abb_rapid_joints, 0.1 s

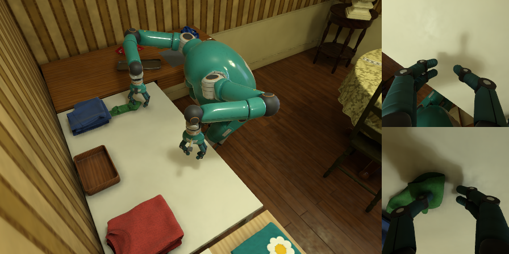R joints 128 45 -84 108 96 -84 -67, 453 -7 31, 6 -3 -100, -92 39 -6, 44, tips 0 -33 146, 12 29 147, -12 29 147. L joints 118 142 -83 125 -71 90 -22, 285 500 102, 0 -1 -100, 85 -52 1, 30, tips 0 24 146, 12 -23 146, -12 -23 147. Torso joints 315. Base. Camera 493 1160 958, -20 -68 -71, -96 29 -1
T_ROB_R: MoveAbsJ [128.4,44.9,-84.1,108.1,96.2,-83.7,-66.6], vmax, fine, tool0;
T_ROB_R: g_MoveTo 44.4;
T_ROB_R: Set_thumb [0.0,-32.5,146.2];
T_ROB_R: Set_index [11.5,29.1,146.5];
T_ROB_R: Set_middle [-11.5,28.8,146.6];
T_ROB_L: MoveAbsJ [117.6,141.9,-82.8,124.7,-70.7,90.4,-21.8], vmax, fine, tool0;
T_ROB_L: g_MoveTo 30.1;
T_ROB_L: Set_thumb [0.0,24.3,145.6];
T_ROB_L: Set_index [11.5,-22.9,146.2];
T_ROB_L: Set_middle [-11.5,-22.9,146.5];
Set_torso [315.3];
Set_base [0.0,0.0,0.0];

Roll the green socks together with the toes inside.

T_ROB_R: MoveAbsJ [130.5,42.8,-86.6,112.2,89.6,-85.0,-59.5], vmax, fine, tool0;
T_ROB_R: g_MoveTo 41.7;
T_ROB_R: Set_thumb [0.0,-29.2,145.5];
T_ROB_R: Set_index [11.5,29.2,146.5];
T_ROB_R: Set_middle [-11.5,29.1,146.6];
T_ROB_L: MoveAbsJ [117.6,141.9,-82.9,124.7,-70.7,90.3,-21.8], vmax, fine, tool0;
T_ROB_L: g_MoveTo 30.3;
T_ROB_L: Set_thumb [0.0,23.7,145.1];
T_ROB_L: Set_index [11.5,-23.2,146.3];
T_ROB_L: Set_middle [-11.5,-23.3,146.6];
Set_base [0.1,0.1,0.0];
